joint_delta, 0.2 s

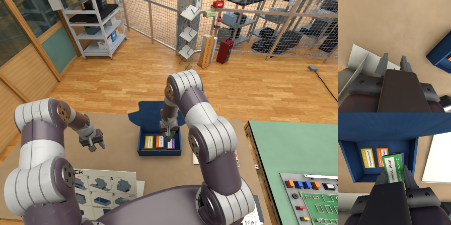R joints -5 45 20 96 -14 10 27, 483 -158 146, 15 -3 -99, -13 -99 1, 44. L joints 5 49 19 84 1 29 -3, 502 223 156, 0 0 -100, 3 -100 0, 36. Torso joints 946. Base. Camera 19 -22 917, 61 -19 -77, -29 -96 0

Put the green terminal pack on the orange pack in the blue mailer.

R438570524389443524691491 L500500500500501501499500 B500500500
